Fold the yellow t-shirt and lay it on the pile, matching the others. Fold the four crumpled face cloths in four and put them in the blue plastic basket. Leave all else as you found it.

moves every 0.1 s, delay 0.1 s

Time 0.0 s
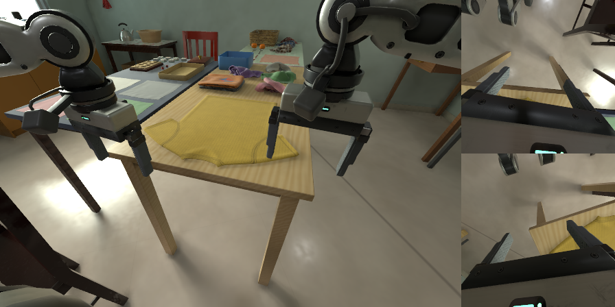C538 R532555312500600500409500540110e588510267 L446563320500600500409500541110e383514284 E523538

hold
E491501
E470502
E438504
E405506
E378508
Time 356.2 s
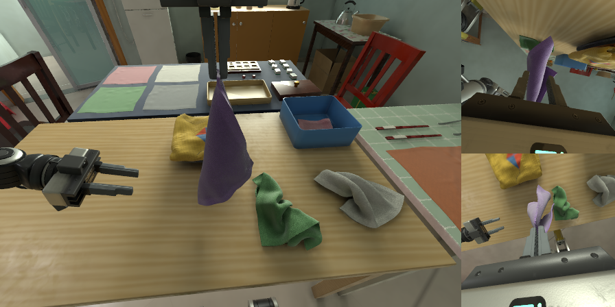C545 R495528317500600503600500507004e563493300 L448581309595531506494500600036e370540243 E494546

R501500498500481500500e503494496
R501500499500481499500 L500499500
R500501498500482499500
R500502498500482499500
R501501498500481500500
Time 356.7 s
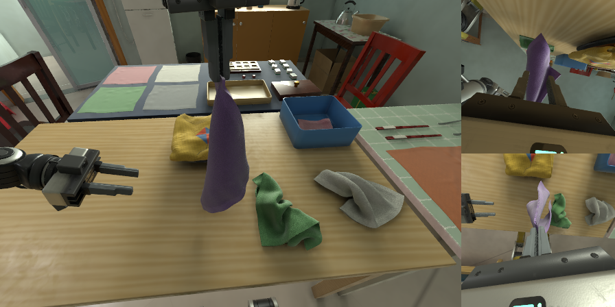C545 R495528316500600504591499541004e563492300 L448581309595531506494500600036e370540243 E494546

R501501499500481500500
R501501499500482499500e501497498
R500501498500482499500e501493495
R500501498500481500500
R501502499500481500500
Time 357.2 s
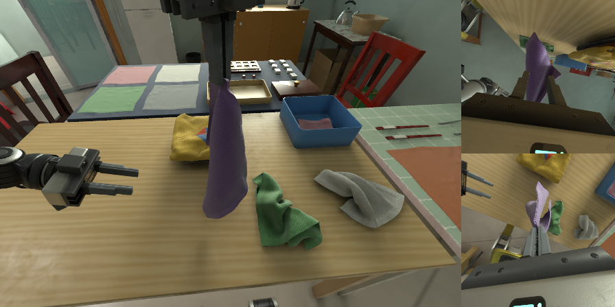C545 R495529315500600504572498569004e564491299 L448581309595531506494500600036e370540243 E494546

R501502499500482499500
R501502498500482499500
R501502498500481499500
R501502499500481499500e501502501
R500503499500482499500e502498499
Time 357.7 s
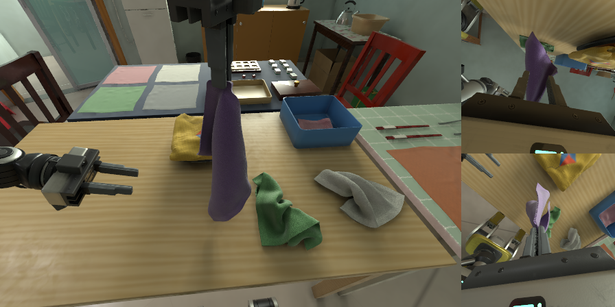C545 R496530314500600504543497590003e565494301 L448581309595531506494500600036e370540242 E494546

R500503498500482500500e503495497
R501503498500482500500
R501504498500482499500
R500505499500482499500
R500505499500483499500
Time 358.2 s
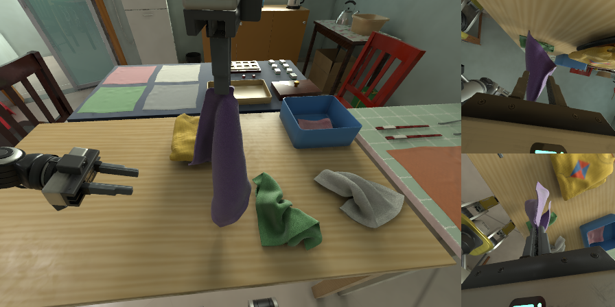C545 R496532313500600504511496599003e566494300 L448581309595531506494500600036e370540243 E494546

R501505499500485500500
R501503499500491500500
hold
hold
hold
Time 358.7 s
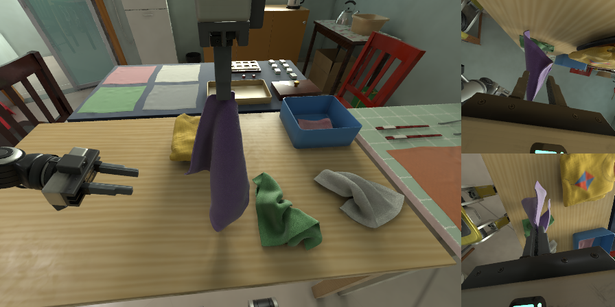C545 R496534313500600504494496600003e566496302 L448581309595531506494500600036e370540243 E494546

hold
hold
hold
hold
hold
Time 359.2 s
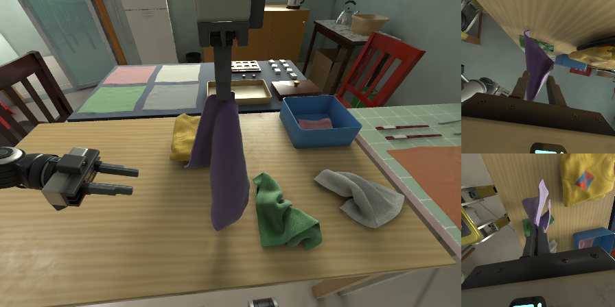C545 R496534313500600504494496600003e566496302 L448581309595531506494500600036e370540243 E494546

hold
hold
hold
hold
hold
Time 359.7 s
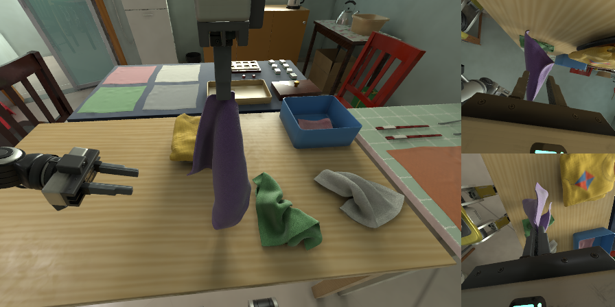C545 R496534313500600504494496600003e566496302 L448581309595531506494500600036e370540243 E494546

hold
hold
hold
hold
hold
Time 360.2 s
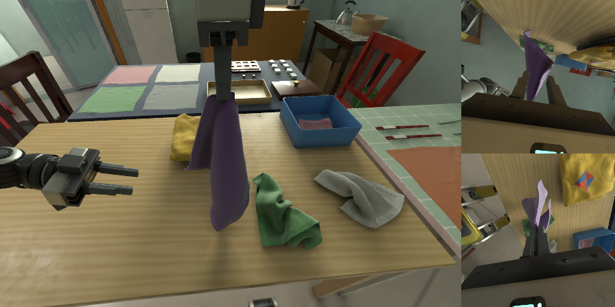C545 R496534313500600504494496600003e566496302 L448581309595531506494500600036e370540243 E494546

hold
hold
hold
hold
hold
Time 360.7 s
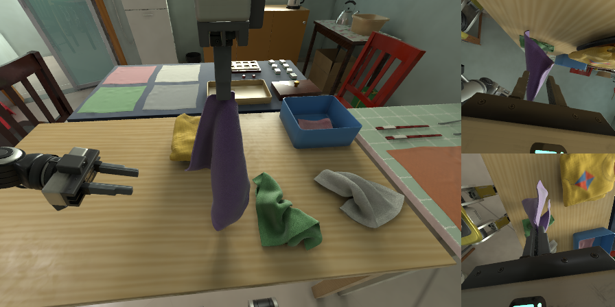C545 R496534313500600504494496600003e566496302 L448581309595531506494500600036e370540243 E494546

hold
hold
hold
hold
hold
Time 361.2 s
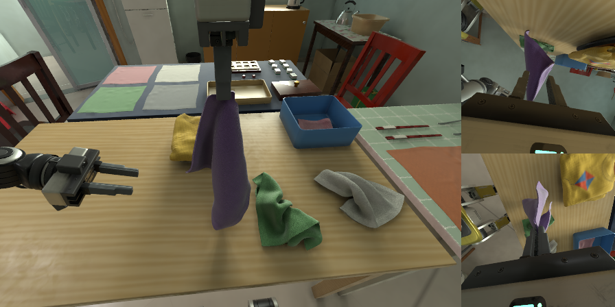C545 R496534313500600504494496600003e566496302 L448581309595531506494500600036e370540243 E494546

hold
hold
hold
hold
hold
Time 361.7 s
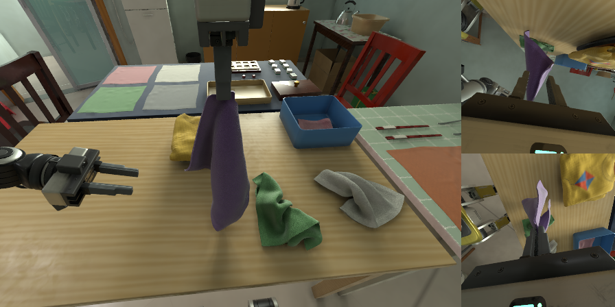C545 R496534313500600504494496600003e566496302 L448581309595531506494500600036e370540243 E494546

hold
L503500501502499500497
L507501503504498500500
L510501504507497500500
L512501505508496499500
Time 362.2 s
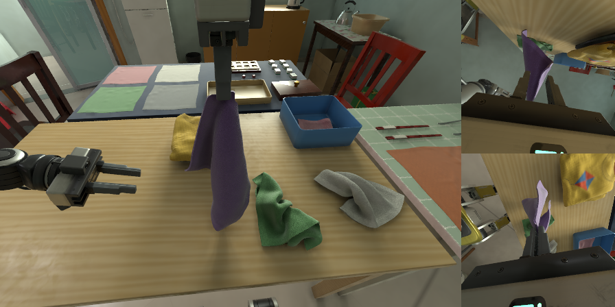C545 R496534313500600504494496600003e566496302 L450581310595530509492495600033e370540242 E494546

L514502507510495499500
L516502508511494500500
L517502508512494500500e502512498
L517502507512494499500e503516498
L516502507512495499500e503515499
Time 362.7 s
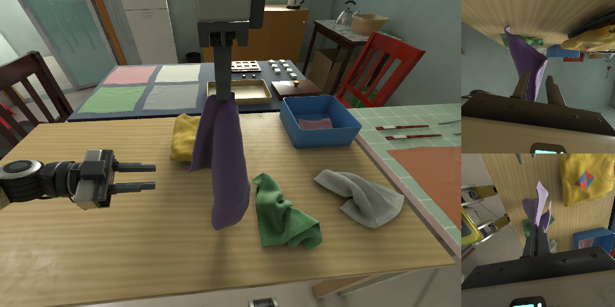C545 R496534313500600504494496600003e566496302 L458583313594526524482476595033e371544242 E494546

L516501508511495500500e504516500
L515501507510495500500e505518499
L513501505509495499500e505517498
L509501504507496499500e504513499
L506501504505498500500e503510500
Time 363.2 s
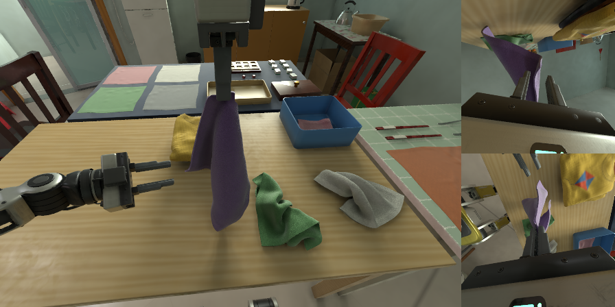C545 R496534313500600504494496600003e566496302 L466583317591518537473459587033e373553242 E494546

L504500502
hold
hold
hold
hold
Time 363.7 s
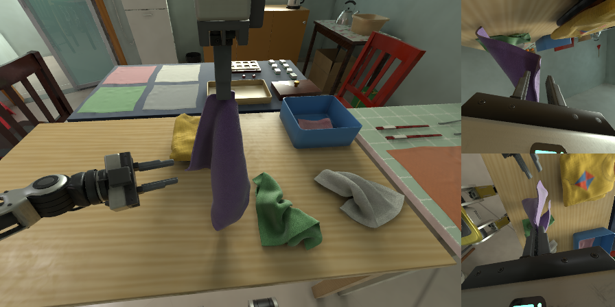C545 R496534313500600504494496600003e566496302 L467583317591517538472456585033e374555242 E494546

hold
hold
hold
L503501501
L506501502500500500497
L509501502
